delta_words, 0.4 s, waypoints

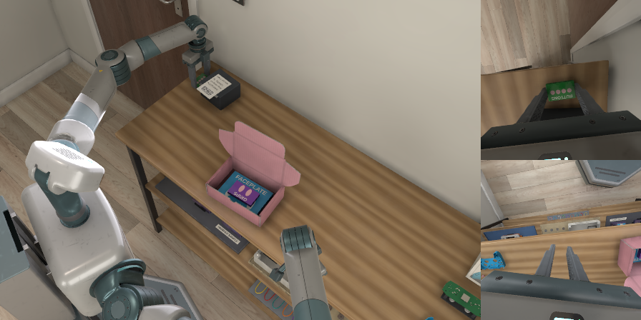R 178 1224 506, 21 97 14, -54 0 84, 29. L -173 1347 1378, 0 100 0, 63 1 77, 69. Base. Camera 1362, -1 81 59, 100 1 0

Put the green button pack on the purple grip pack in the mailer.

R right 0 tipaway 0 L left 6 up 64 near 16 cw 4 close 4 B500500500
